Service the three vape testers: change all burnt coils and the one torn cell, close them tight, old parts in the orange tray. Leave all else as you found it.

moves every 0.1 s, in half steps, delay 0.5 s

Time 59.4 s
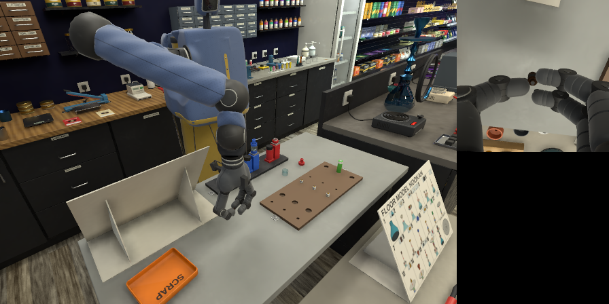C530 R496635396500600501570499571004t500484658i515513660m485510660e406508445

R411504446e468512506
R409504445498498500500e472516503
R409506445e472520503
R413508446e473536499
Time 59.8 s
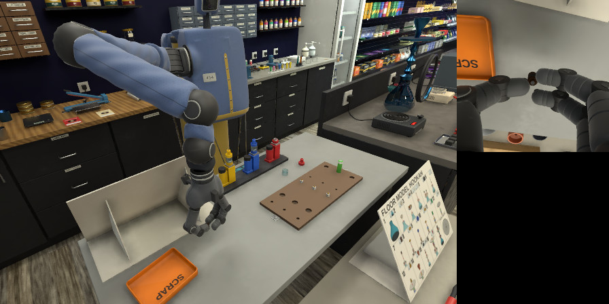C530 R476637383500600500569500573004t500484658i515513660m485510660e393514446

R423512455e479544496
R437516464500498502500e491528497
R462518478
R484520491
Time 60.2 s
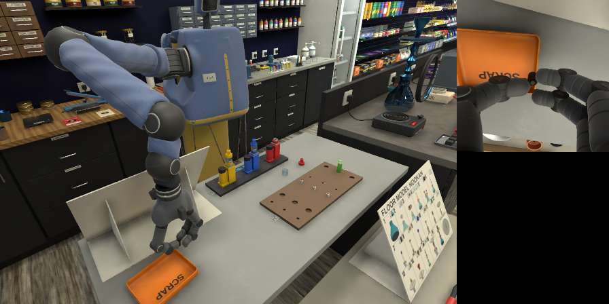C530 R454639369500600500568500574004t500484658i515513660m485510660e385516447

R496512499498500500500
hold
hold
hold
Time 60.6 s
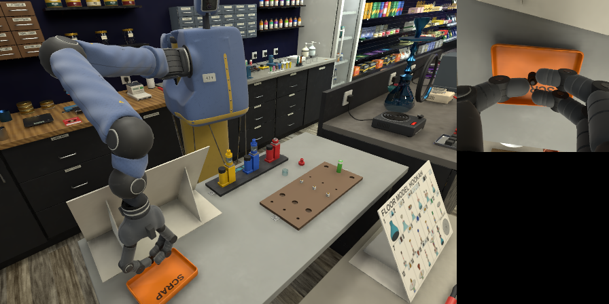C530 R442644362500600501567499574004t500484658i515513660m485510660e382522447

R503496504
hold
hold
R503494504
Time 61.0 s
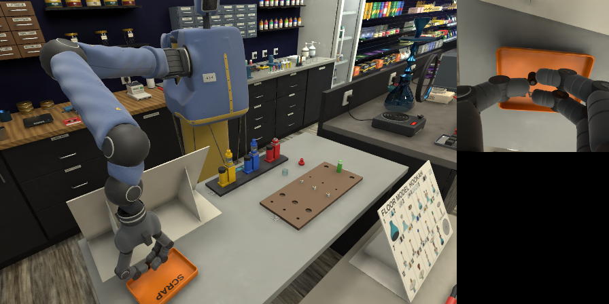C530 R441645361500600500567500574004t500484658i515513660m485510660e381523447

hold
hold
R501496504
hold
R501508506
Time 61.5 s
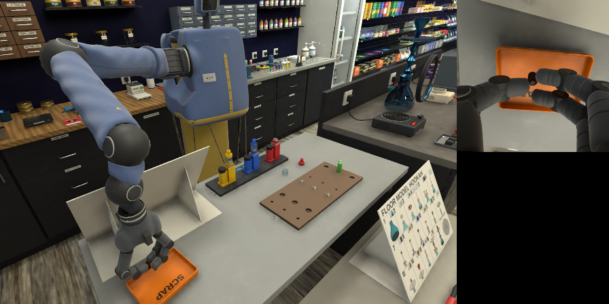C530 R442645361500600500567500574004t500484658i515513660m485510660e381523447

R499530508
R500546510
R501548506498502500500e499550492
R501536504e501548492
R499524504e505534493
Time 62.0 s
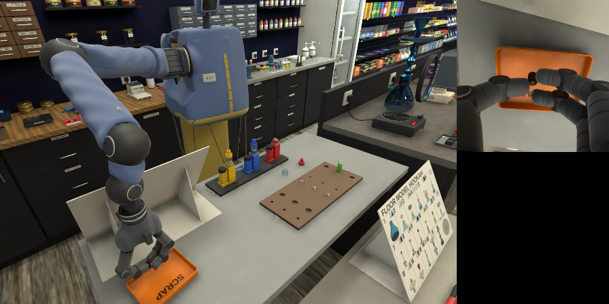C530 R442646362500600500567500574004t500484658i515513660m485510660e381523447

R500510502t500501500i500499499
Rt500500501i500499500
Rt500498500i500502500m500502500
Rt500497500i500503500m500503500
